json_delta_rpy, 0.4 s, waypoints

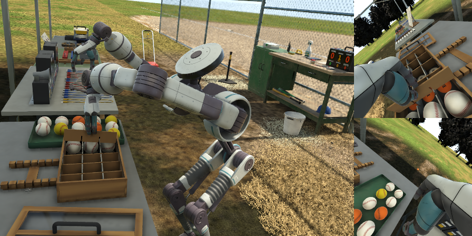R 528 -594 339, 1 1 -100, 99 -16 1, 50, tips 21 9 153, 21 106 155, 9 54 93. L 649 -151 152, -3 7 -100, -32 -94 -6, 0, tips 21 -46 153, 34 -65 155, 8 -66 154. Base. Camera 1147 1117 756, -58 -73 -36, -80 59 10

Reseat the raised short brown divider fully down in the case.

{"right": {"position": {"x": -0.1, "y": 0.1, "z": 0.2}, "grip": 0.43, "thumb": {"thumb_x": 0.0, "thumb_y": 0.4, "thumb_z": 0.0}, "index": {"index_x": 0.0, "index_y": 0.2, "index_z": 0.0}, "middle": {"middle_x": 0.0, "middle_y": -0.1, "middle_z": -0.3}}, "left": {"position": {"x": 2.3, "y": -0.8, "z": 10.5}, "rotation": {"roll": 2.9, "pitch": 5.1, "yaw": 0.2}, "thumb": {"thumb_x": 2.1, "thumb_y": -15.5, "thumb_z": -5.3}, "index": {"index_x": -2.0, "index_y": 7.5, "index_z": -2.6}, "middle": {"middle_x": -0.5, "middle_y": 5.7, "middle_z": -2.5}}, "base": {"forward": 0.1, "left": 0.0, "turn_left": 0.0}}
